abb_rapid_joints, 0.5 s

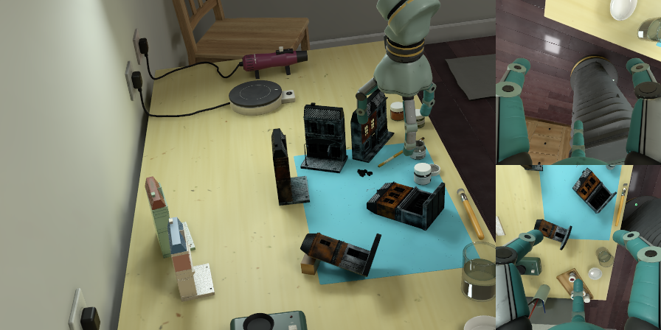R joints -17 134 10 97 -86 101 59, 396 -471 306, -11 -13 -99, -24 96 -11, 111, tips 0 -64 147, 55 32 147, -55 32 147. L joints 109 5 -89 88 -109 114 -44, 450 -54 251, 0 0 -100, 0 -100 0, 142, tips 0 82 147, 71 -41 147, -71 -41 147. Torso joints 272. Camera 1370 79 963, -61 -58 -54, -63 77 -12
T_ROB_R: MoveAbsJ [-16.6,134.3,10.5,96.6,-86.1,101.2,58.6], vmax, fine, tool0;
T_ROB_R: g_MoveTo 111.4;
T_ROB_R: Set_thumb [0.0,-64.3,146.8];
T_ROB_R: Set_index [55.0,31.6,146.9];
T_ROB_R: Set_middle [-55.0,31.6,146.9];
T_ROB_L: MoveAbsJ [108.9,5.2,-89.4,88.3,-108.8,113.5,-43.7], vmax, fine, tool0;
T_ROB_L: g_MoveTo 142.1;
T_ROB_L: Set_thumb [0.0,82.0,146.6];
T_ROB_L: Set_index [71.1,-41.0,146.5];
T_ROB_L: Set_middle [-71.1,-41.0,146.5];
Set_torso [272.2];

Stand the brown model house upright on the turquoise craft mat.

T_ROB_R: MoveAbsJ [-24.3,135.7,13.8,96.9,-95.4,98.7,42.5], vmax, fine, tool0;
T_ROB_R: g_MoveTo 106.1;
T_ROB_R: Set_thumb [0.0,-61.4,146.9];
T_ROB_R: Set_index [53.2,30.3,146.9];
T_ROB_R: Set_middle [-53.2,30.3,146.9];
T_ROB_L: MoveAbsJ [108.9,5.2,-89.3,88.4,-108.7,113.6,-43.6], vmax, fine, tool0;
